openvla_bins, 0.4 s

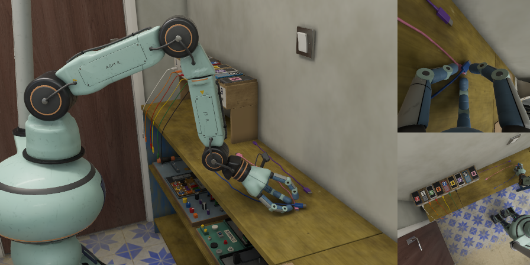R 261 196 1293, 85 52 6, 11 -5 -99, 24, tips 0 -20 146, 17 10 146, -18 10 147. Base. Camera 1460, -5 -93 -37

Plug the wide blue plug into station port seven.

130 131 130 128 128 128 16 128 132 128 124 125 128 133 126 128 128 128 128
